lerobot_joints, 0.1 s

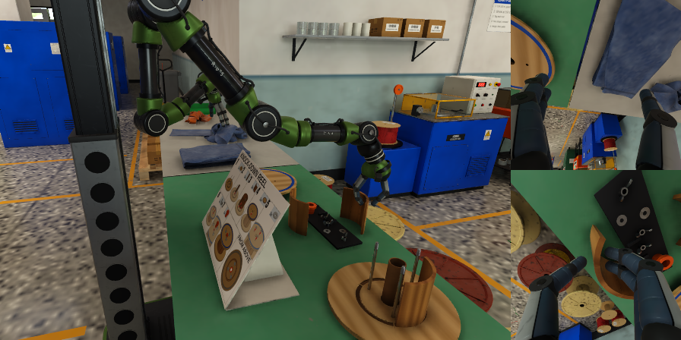R joints 4 32 54 -18 -57 -148, 694 -281 911, -9 5 -99, -86 50 10, 26, tips 0 -22 145, 12 21 146, -12 21 146. L joints 23 -12 135 -42 -96 -112, 363 427 1070, 21 15 -97, -20 97 11, 126, tips 0 75 145, 12 -74 147, -12 -74 147. Torso joints 754. Base. Camera -3 -1047 1385, 33 87 -36, 94 -35 1
{"right_j1.pos": 3.6, "right_j2.pos": 32.3, "right_j3.pos": 54.3, "right_j4.pos": -17.6, "right_j5.pos": -56.5, "right_j6.pos": -147.7, "right_grip.pos": 20, "right_thumb_x.pos": 0.0, "right_thumb_y.pos": -21.9, "right_thumb_z.pos": 145.3, "right_index_x.pos": 11.5, "right_index_y.pos": 20.9, "right_index_z.pos": 146.3, "right_middle_x.pos": -11.5, "right_middle_y.pos": 20.7, "right_middle_z.pos": 146.4, "left_j1.pos": 22.7, "left_j2.pos": -11.5, "left_j3.pos": 135.0, "left_j4.pos": -42.5, "left_j5.pos": -96.1, "left_j6.pos": -111.9, "left_grip.pos": 100, "left_thumb_x.pos": 0.0, "left_thumb_y.pos": 75.2, "left_thumb_z.pos": 145.4, "left_index_x.pos": 11.5, "left_index_y.pos": -74.1, "left_index_z.pos": 146.5, "left_middle_x.pos": -11.5, "left_middle_y.pos": -74.1, "left_middle_z.pos": 146.5, "t1.pos": 754.5, "forward.pos": 0.0, "left.pos": 0.0, "turn_left.pos": 0.0}

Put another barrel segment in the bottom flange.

{"right_j1.pos": 3.6, "right_j2.pos": 32.4, "right_j3.pos": 54.2, "right_j4.pos": -17.6, "right_j5.pos": -56.5, "right_j6.pos": -147.8, "right_grip.pos": 16, "right_thumb_x.pos": 0.0, "right_thumb_y.pos": -16.9, "right_thumb_z.pos": 145.3, "right_index_x.pos": 11.5, "right_index_y.pos": 16.9, "right_index_z.pos": 146.3, "right_middle_x.pos": -11.5, "right_middle_y.pos": 16.7, "right_middle_z.pos": 146.3, "left_j1.pos": 22.7, "left_j2.pos": -11.5, "left_j3.pos": 135.0, "left_j4.pos": -42.5, "left_j5.pos": -96.1, "left_j6.pos": -111.9, "left_grip.pos": 100, "left_thumb_x.pos": 0.0, "left_thumb_y.pos": 75.2, "left_thumb_z.pos": 145.4, "left_index_x.pos": 11.5, "left_index_y.pos": -74.1, "left_index_z.pos": 146.5, "left_middle_x.pos": -11.5, "left_middle_y.pos": -74.1, "left_middle_z.pos": 146.5, "t1.pos": 754.5, "forward.pos": -0.1, "left.pos": -0.2, "turn_left.pos": 0.0}
